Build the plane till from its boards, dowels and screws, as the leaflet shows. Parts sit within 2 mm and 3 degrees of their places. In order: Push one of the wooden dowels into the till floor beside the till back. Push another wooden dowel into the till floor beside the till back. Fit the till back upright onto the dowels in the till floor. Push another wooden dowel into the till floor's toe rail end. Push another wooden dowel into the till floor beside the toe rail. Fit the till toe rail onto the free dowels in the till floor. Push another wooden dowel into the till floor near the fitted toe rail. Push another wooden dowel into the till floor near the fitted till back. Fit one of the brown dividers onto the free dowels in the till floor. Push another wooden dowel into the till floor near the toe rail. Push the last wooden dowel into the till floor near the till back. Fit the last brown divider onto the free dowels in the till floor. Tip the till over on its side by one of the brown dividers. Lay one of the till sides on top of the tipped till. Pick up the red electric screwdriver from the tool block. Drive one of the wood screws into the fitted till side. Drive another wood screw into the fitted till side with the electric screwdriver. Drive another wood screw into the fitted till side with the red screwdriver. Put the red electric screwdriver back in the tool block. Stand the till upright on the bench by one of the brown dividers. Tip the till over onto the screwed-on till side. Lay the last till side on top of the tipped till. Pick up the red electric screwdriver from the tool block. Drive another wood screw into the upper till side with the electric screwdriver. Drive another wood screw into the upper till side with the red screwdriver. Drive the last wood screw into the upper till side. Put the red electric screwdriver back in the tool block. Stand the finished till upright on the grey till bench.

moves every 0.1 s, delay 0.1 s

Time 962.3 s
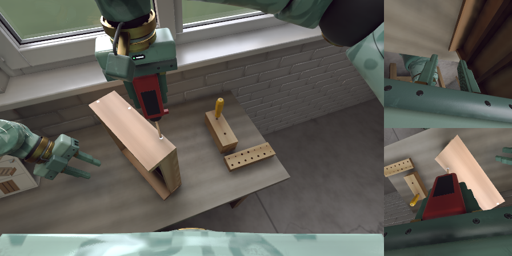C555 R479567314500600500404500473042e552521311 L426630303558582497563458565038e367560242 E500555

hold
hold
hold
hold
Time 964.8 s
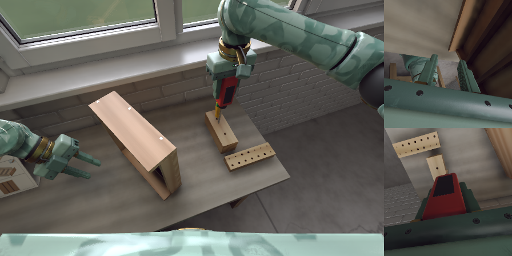C555 R525596347500600499406500466042e585548308 L426630303558582497563458565038e367560242 E500555

R524552517501499500500
R518540512
R512527508
R505512504
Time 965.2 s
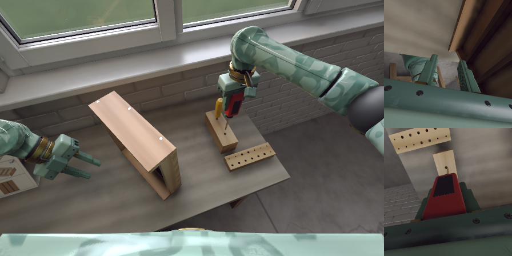C555 R535616354500600500406500465042e587563303 L426630303558582497563458565038e367560242 E500555

R501503501
hold
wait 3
R499498500
hold
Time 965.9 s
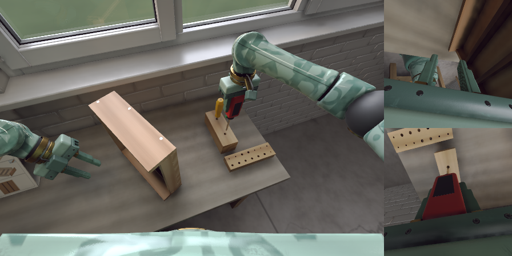C555 R535617355500600500406500465042e587564303 L426630303558582497563458565038e367560242 E500555

hold
R500499499
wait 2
R500501499
R500504499
R500509499
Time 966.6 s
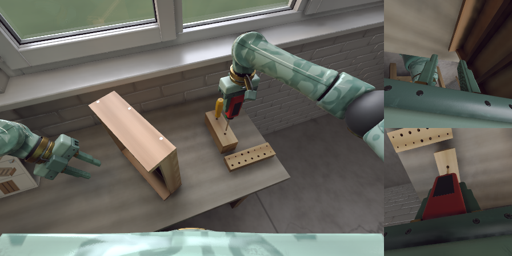C555 R535618355500600500406500465042e587564303 L426630303558582497563458565038e367560242 E500555

R500511500
R500512499
R500511499
R500511499
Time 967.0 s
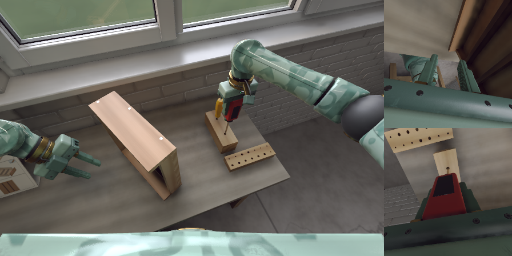C555 R535623355500600500406500465042e586566302 L426630303558582497563458565038e367560242 E500555

R500513500
R500516500
R500519499
R500519499
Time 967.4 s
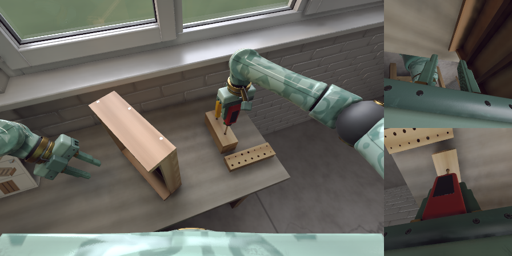C555 R535629355500600500406500465042e585569301 L426630303558582497563458565038e367560242 E500555

R500518499
R500514499
R500511499
R500506499
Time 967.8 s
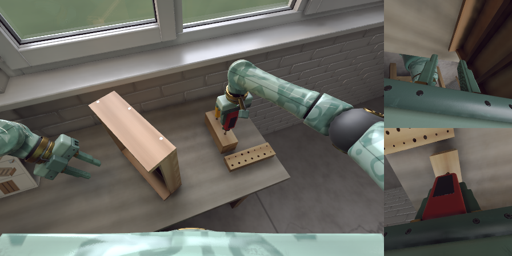C555 R535637355500600500406500465042e583573300 L426630303558582497563458565038e367560242 E500555

R500503499
R500501499
hold
hold
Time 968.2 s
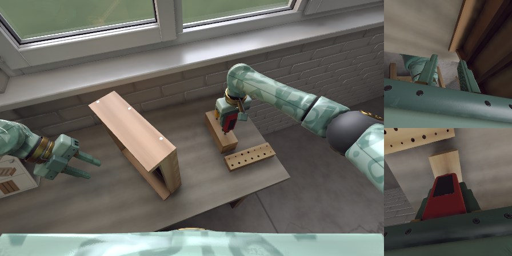C555 R535639355500600501406500465042e583574299 L426630303558582497563458565038e367560242 E500555

hold
R500499500499500500528 L506500497503500499500
L513500494506501497500
R500498499 L522500491510502495500
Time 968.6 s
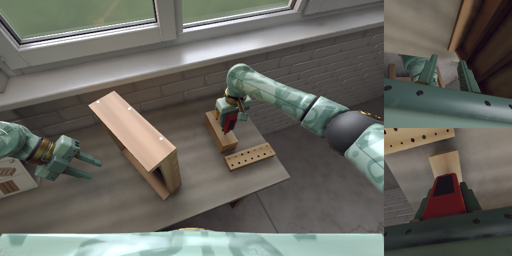C555 R535639355500600500406500465060e582574299 L427631302558581499563456564038e367560241 E500555

R500497499 L530500488514502493500
R501488499 L533500487516501493500
R501476500 L532500488517500493500
R500464500 L526498493517498493500
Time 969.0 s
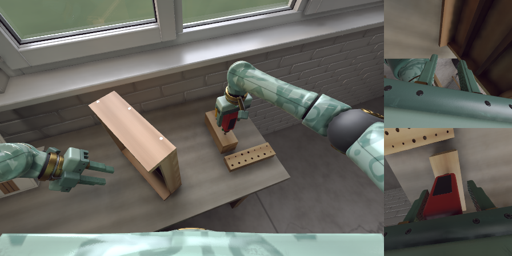C555 R535636354500600500406500465070e583573300 L439631298565574513559439552038e366559237 E500555

R500456500 L518497500516496494500
R505456498 L509497507515493495500
R512464494500501500500 L504496511515491495500
R522476488500502500500 L501495513515490495500
